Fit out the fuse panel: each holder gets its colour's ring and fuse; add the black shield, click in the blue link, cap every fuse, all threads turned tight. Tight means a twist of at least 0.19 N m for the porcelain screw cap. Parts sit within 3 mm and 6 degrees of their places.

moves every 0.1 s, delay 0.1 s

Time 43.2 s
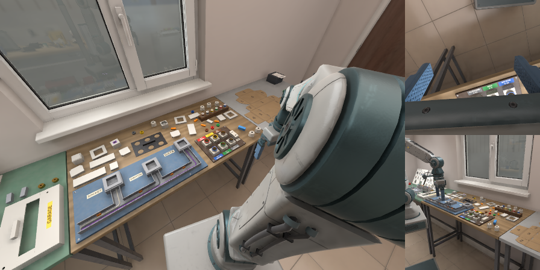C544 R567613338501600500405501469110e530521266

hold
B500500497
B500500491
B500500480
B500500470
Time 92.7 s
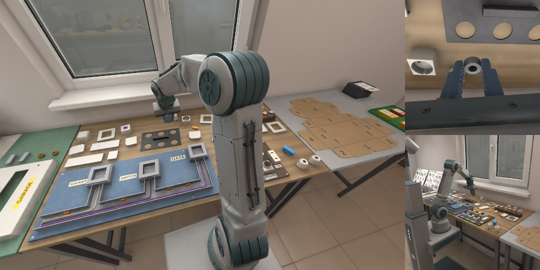C544 R463618395489594533406501467023e515528309

R548500474
R548500474
R548500474
R548499474
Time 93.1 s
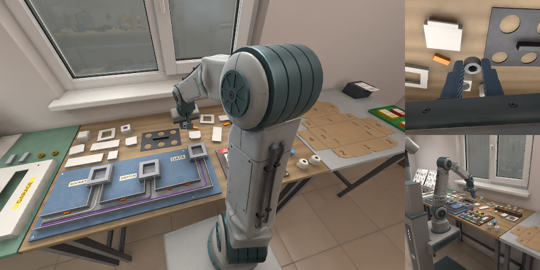C544 R484618383489594533406501467023e522523292

R548500474499500500500
R547500474
R547500474
R548500473
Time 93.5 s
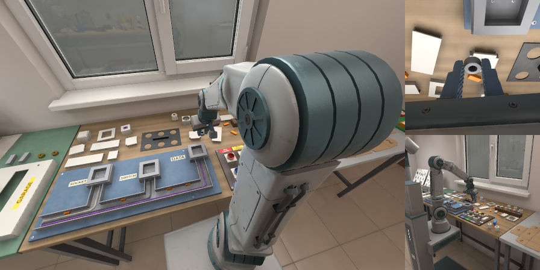C544 R504618371489594533406500467023e524521276

R548500473
R548500474
R548500474
R548500474e496502483
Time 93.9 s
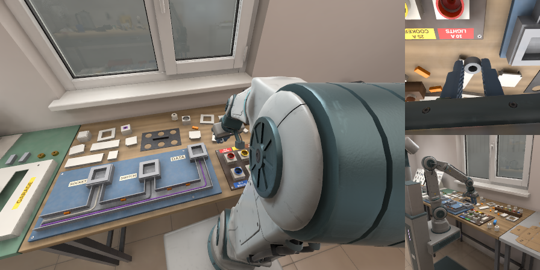C544 R525618360489594533406500467023e524521264

R548500474
R548500475
R547501474
R547502474
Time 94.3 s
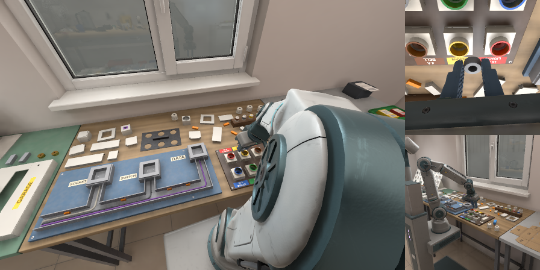C544 R546618348489594532406500466023e523522257

R544504477
R538506481
R526510487
R514512492
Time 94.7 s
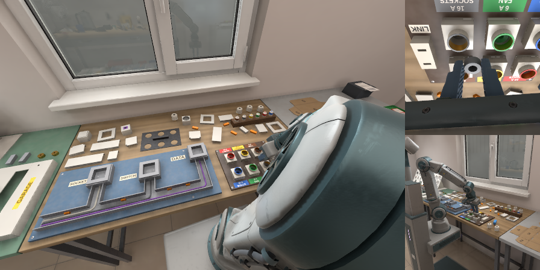C544 R564620338489594532406500466023e524522258

R505509497
hold
hold
hold
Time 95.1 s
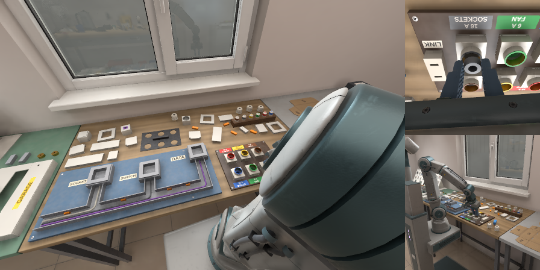C544 R568623335489594532406500467023e526521260

hold
R501502501
R501504501
R501506500
R500506500
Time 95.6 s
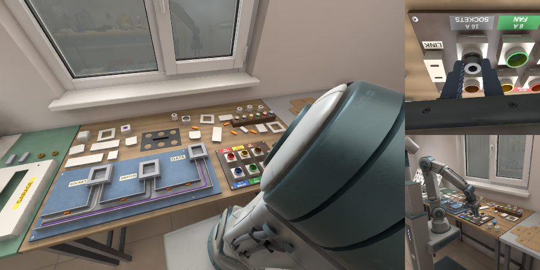C544 R568624336489594532406500467023e526521261

R500504500
hold
hold
R500500500500500500510
hold
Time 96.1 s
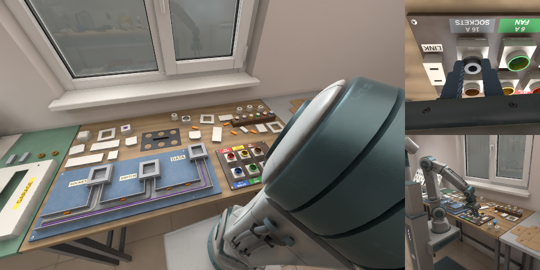C544 R568626336489594532406500466023e527521262

hold
hold
R501495502500502500500
R502486506500506500500
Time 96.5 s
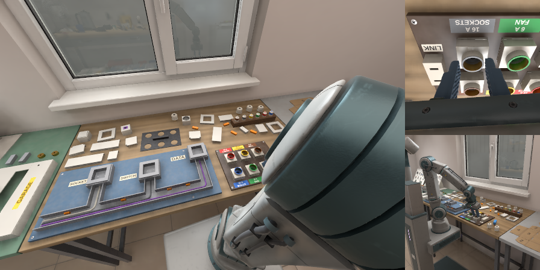C544 R568626336489594532406500466033e527521262

R505481517499513500500
R510483533496522499500
R514489546494528499500
R515495552494532500500
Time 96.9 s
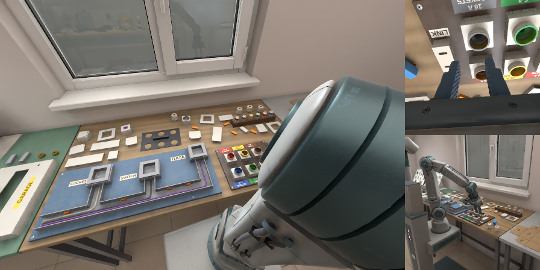C544 R571619344496595531401500486033e526521265

R515499553494535501500
R515500553494535502500
R514500552494534502500
R514501551494532503500
